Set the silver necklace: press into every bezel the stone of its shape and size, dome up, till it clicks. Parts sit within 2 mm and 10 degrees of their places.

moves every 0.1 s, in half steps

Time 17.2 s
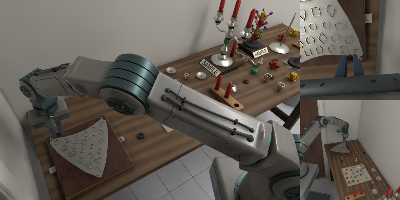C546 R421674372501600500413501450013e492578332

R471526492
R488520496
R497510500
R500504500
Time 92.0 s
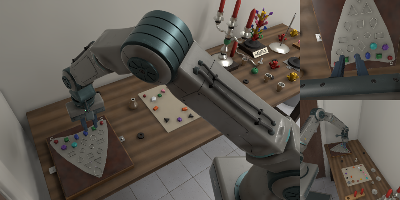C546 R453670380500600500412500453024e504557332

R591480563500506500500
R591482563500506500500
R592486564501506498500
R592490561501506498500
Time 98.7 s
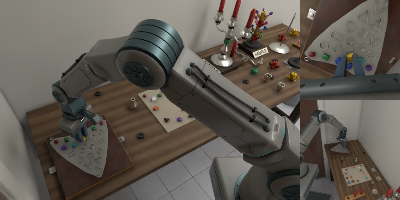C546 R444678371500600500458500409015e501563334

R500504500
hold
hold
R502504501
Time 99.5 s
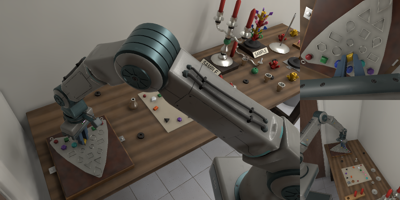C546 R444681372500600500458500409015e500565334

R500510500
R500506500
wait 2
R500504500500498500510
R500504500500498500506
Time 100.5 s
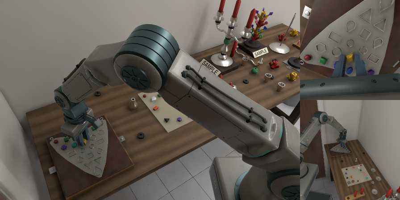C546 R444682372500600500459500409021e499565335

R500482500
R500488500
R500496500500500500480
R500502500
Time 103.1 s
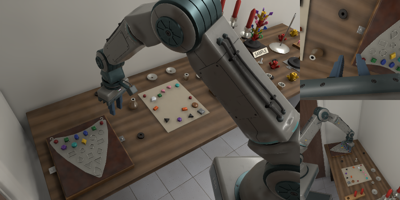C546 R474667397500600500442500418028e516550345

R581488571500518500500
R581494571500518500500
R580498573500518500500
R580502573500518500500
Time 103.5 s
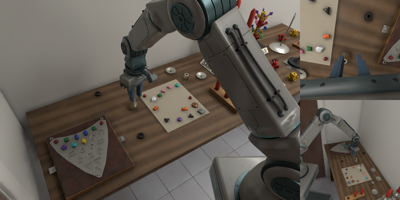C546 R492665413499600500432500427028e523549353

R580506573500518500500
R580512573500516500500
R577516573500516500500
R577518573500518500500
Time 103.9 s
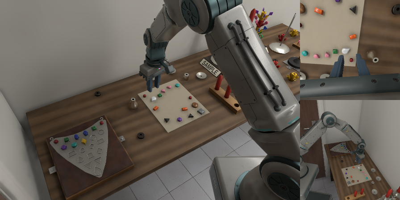C546 R509668429499600500423499436028e530552363

R577522573501518498500
R576526574501518498500
R575528573500518500500
R571528568500514500500
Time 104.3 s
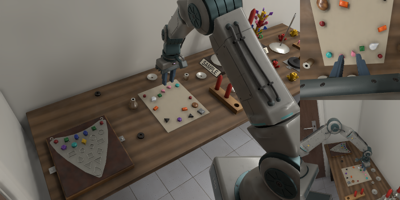C546 R526674444500600500415500447028e536559374

R565530563500510500500
R552532550500506500500
R539532537
R522528520
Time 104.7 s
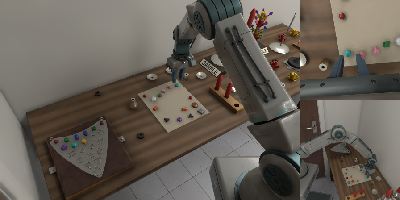C546 R536680454500600499413500450028e541567384

R508524509
R502514501
hold
hold
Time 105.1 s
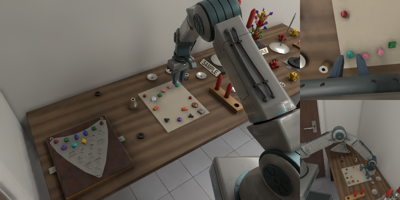C546 R537683454500600500413500450028e542570385

hold
R497508500
R497514500
R498518499
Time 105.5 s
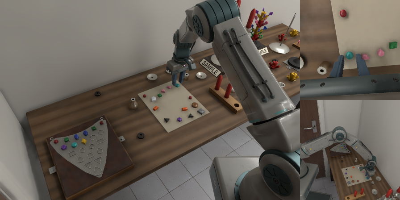C546 R536685455500600500414500450028e541571386

R500516500
R500512500
R500508500
hold
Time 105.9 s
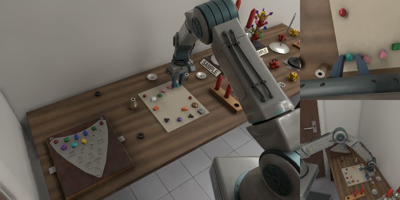C546 R536687454500600500413500450028e541572386

hold
R500500500500500500472
hold
hold
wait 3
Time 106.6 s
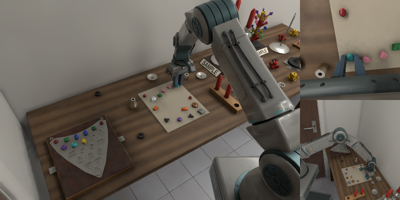C546 R536687454500600500413500450018e541573386

R500486500
R497472497
R489460486e488470477
R474458469
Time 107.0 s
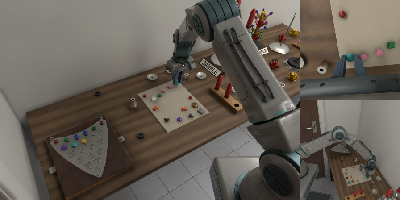C546 R535682453500600500413500450018e540569384

R455458451
R439462435
R431464426
R428468421
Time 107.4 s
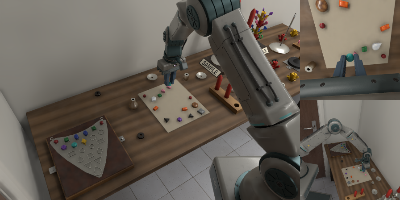C546 R523674441500600500413500450018e534559373

R426472420
R425476421
R424478423
R424482423
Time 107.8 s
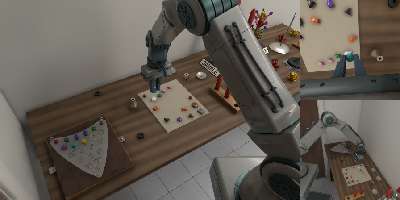C546 R507668424500600500413500450018e527551360

R421488423
R420494425
R417496425
R417502425
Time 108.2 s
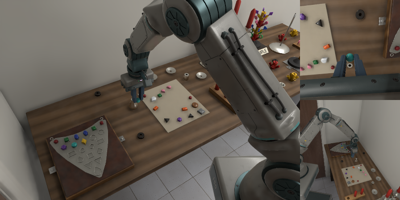C546 R489666407500600500413500450018e520549349

R417508428
R415512431
R415514431
R416518432
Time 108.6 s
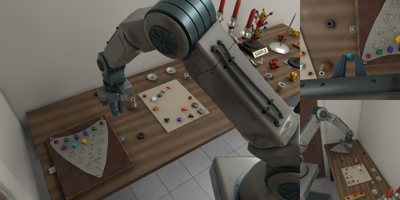C546 R471669392500600500413500450018e512552340

R418522436
R424524441
R438526452
R455526463
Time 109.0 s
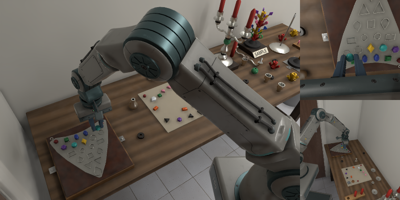C546 R455674379500600500413500450018e504558333

R472526480
R488522493
R497514497
hold
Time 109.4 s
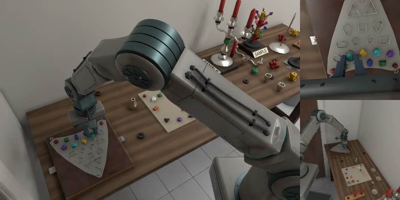C546 R451679377500600500413500450018e501562332

hold
hold
R502504501
R502510501
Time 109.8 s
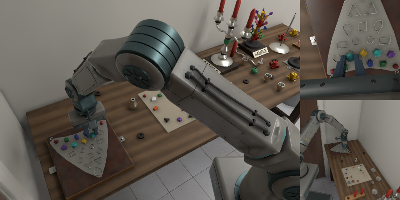C546 R451679377500600500413500450018e501562332

R500512500
R500512500
R500512500
R500512500
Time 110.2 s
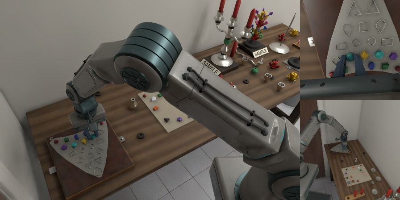C546 R451682377500600500413500450018e500564333

hold
hold
R500506500500502500510
R500506500500502500506
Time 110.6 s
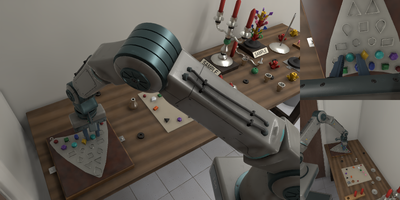C546 R451682377500600500413500451028e500564333

hold
hold
R499492502
R502482501
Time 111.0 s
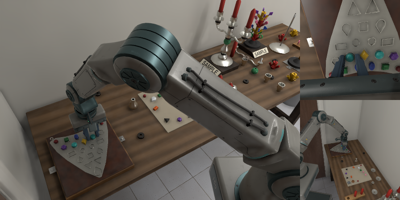C546 R451682377500600500413500451024e500564333

R502480501
R500488500
R498496499500500500476
R500502500
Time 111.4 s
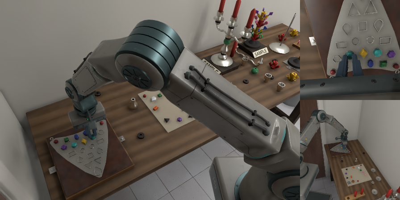C546 R451679377500600500413500451000e500562332

R500508500
R500516500
R500520500
R500528500
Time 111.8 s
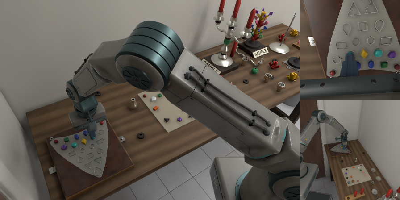C546 R451680377499600500413499451000e500563333

R500530500
R500530500
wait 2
R500516500
R500502500
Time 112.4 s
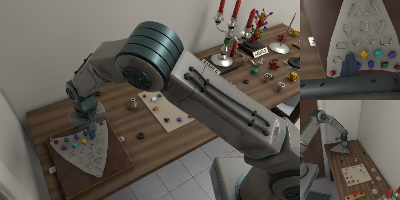C546 R451680377500600500413500451000e500563333

R500490500
R504478501500498500525
R519468505
R538466513500498500500
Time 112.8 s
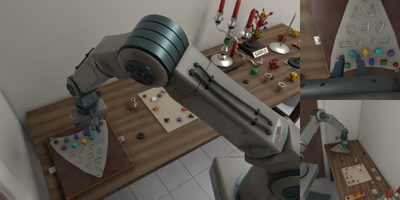C546 R453676378500600500413500450025e502560332

R563468520500492500500
R582472526500484500500e542452511
R593478529500480500500
R599482531500478500500
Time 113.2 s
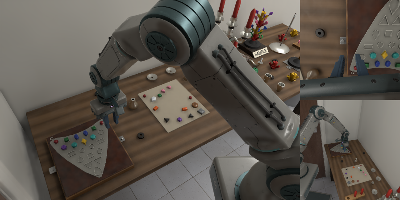C546 R471670383500600500420500440025e511550335

R602486533501476498500
R600492532501476498500
R600498532500476500500
R600504532500478500500
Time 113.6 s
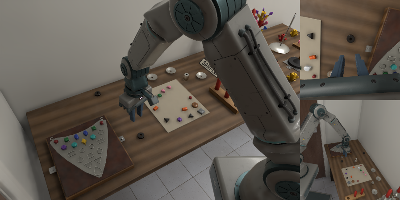C546 R494669390499600500432500427025e523542342

R600510532500478500500
R599514531500476500500
R600520532500476500500
R599524531501478498500
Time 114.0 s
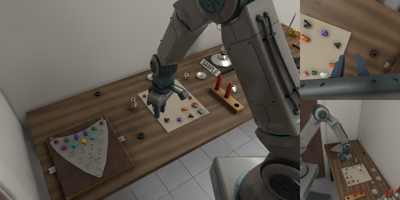C546 R515672397499600500446500416025e534540351

R591526530501480498500
R581528527500484500500
R566530520500490500500
R548532513
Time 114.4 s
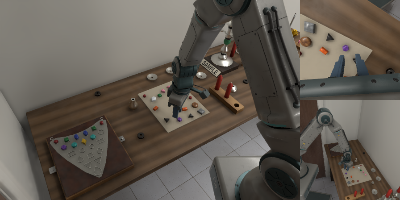C546 R532679402500600500454500411025e543542361

R526530509
R512524504
R502512501
hold
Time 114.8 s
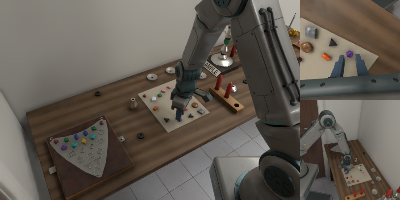C546 R534683403500600500454500411025e544544365

hold
hold
R500508500500496500500
R502516501500494500500
R502518501
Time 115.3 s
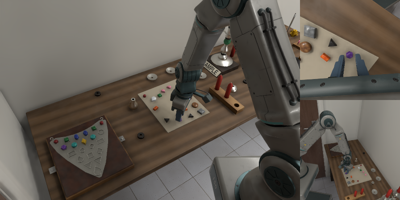C546 R534685403500600500457500410025e544546367

R500516500500498500500
R498512499
R500510500
hold
